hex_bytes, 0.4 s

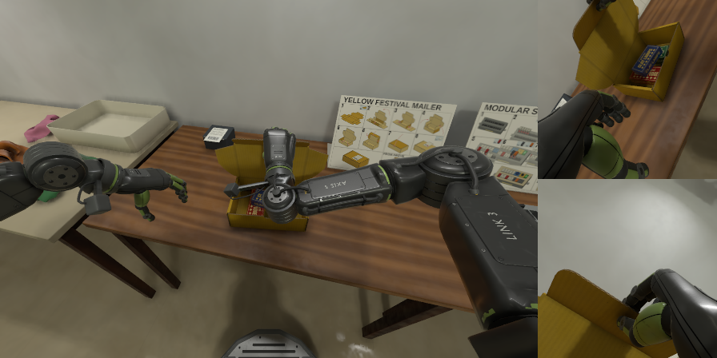R 7 316 465, -1 49 87, 0 -87 49, 0, tips 15 40 123, 21 52 124, 6 51 126, -13 51 122, -28 54 110. L -258 406 306, 0 100 1, -71 1 -71, 69, tips 15 -5 125, 21 -89 125, 5 -89 125, -13 -89 122, -26 -87 110. Base. Head 0 45. Camera 588, 0 71 71, 100 0 0

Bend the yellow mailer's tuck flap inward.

7FD68A88642381A7FDFFF8008008008008008008008008008008008008008008007FC7FD802800800800475800800800800800800800800800800800800800800800800800800800800
